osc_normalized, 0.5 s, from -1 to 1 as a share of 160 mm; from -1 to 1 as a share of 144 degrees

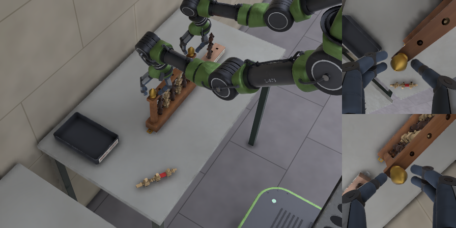R 693 -141 223, 17 21 -96, 59 76 27, 42, tips 0 -30 146, 12 29 147, -12 29 147. L 690 139 224, 21 18 -96, -75 -60 -27, 41, tips 0 30 146, 12 -28 146, -12 -29 146. Base. Camera 9 1022 1481, 35 -52 -78, -83 -56 0

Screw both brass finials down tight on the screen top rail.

[0.015, 0.004, 0.000, 0.001, 0.001, 0.442, 0.34, 0.000, 0.000, 0.000, 0.000, 0.000, 0.000, 0.000, 0.000, 0.000, 0.015, 0.001, 0.003, -0.001, -0.002, 0.446, 0.35, 0.000, 0.000, 0.000, 0.000, 0.000, 0.000, 0.000, 0.000, 0.000, 0.000, 0.000, 0.000]
